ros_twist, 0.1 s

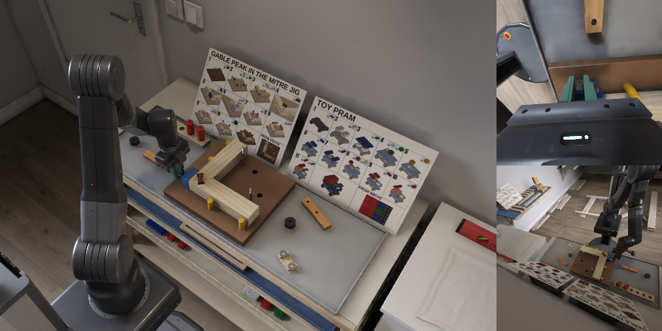R 466 151 72, 0 -11 -99, 100 0 0, 16. Base. Camera -173 -611 1226, 53 39 -75, 59 -80 0

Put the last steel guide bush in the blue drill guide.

twist: {linear: {x: -0.002, y: -0.039, z: 0.001}, angular: {x: 0.00, y: 0.00, z: 0.00}}
gripper: {position: 0.000}
cmd_vel: {linear: {x: 0.000, y: 0.000}, angular: {z: 0.00}}
